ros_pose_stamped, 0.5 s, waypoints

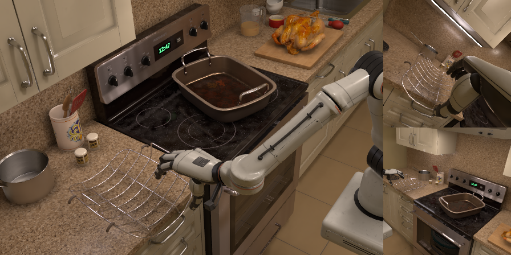R 552 436 160, 45 -2 -89, 89 -2 45, 117, tips 21 -3 176, 30 136 178, 6 136 178, -18 137 173, -39 137 151. Camera -126 1177 1126, 51 -62 -59, -80 -60 -5
pose: {position: {x: 0.5517, y: 0.4358, z: 0.1597}, orientation: {x: 0.697, y: 0.679, z: 0.158, w: 0.170}}
gripper: {position: 0.1171}
thumb: {thumb_x: 0.0213, thumb_y: -0.0027, thumb_z: 0.1765}
index: {index_x: 0.0298, index_y: 0.1358, index_z: 0.1779}
middle: {middle_x: 0.0057, middle_y: 0.1355, middle_z: 0.1779}
ring: {ring_x: -0.0177, ring_y: 0.1368, ring_z: 0.1727}
little: {little_x: -0.0393, little_y: 0.1374, little_z: 0.1509}

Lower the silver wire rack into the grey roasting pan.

pose: {position: {x: 0.5822, y: 0.4524, z: 0.0712}, orientation: {x: 0.685, y: 0.665, z: 0.204, w: 0.217}}
gripper: {position: 0.1169}
thumb: {thumb_x: 0.0214, thumb_y: -0.0027, thumb_z: 0.1765}
index: {index_x: 0.0298, index_y: 0.1352, index_z: 0.1774}
middle: {middle_x: 0.0057, middle_y: 0.1357, middle_z: 0.1779}
ring: {ring_x: -0.0178, ring_y: 0.1366, ring_z: 0.1727}
little: {little_x: -0.0393, little_y: 0.1375, little_z: 0.1511}
